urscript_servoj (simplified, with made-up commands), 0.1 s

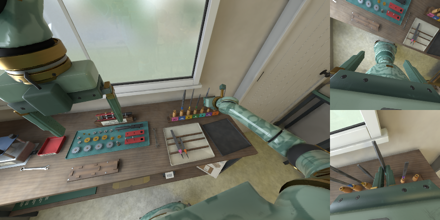R joints 18 52 -18 96 30 -44 52, 593 -450 875, 85 -11 -51, -13 -99 0, 8. L joints 145 29 -105 120 159 -95 111, 339 86 1156, 1 -1 -100, 0 -100 1, 110. Torso joints 313. Base. Camera 152 -25 1349, 65 -21 -73, -30 -95 0
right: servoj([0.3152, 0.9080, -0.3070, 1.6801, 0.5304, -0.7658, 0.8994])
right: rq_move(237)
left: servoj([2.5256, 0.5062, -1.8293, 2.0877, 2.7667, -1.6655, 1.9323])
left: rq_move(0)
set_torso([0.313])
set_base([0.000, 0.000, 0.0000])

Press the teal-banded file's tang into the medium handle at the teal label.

right: servoj([0.3071, 0.9021, -0.3040, 1.6692, 0.5181, -0.7528, 0.8987])
right: rq_move(255)
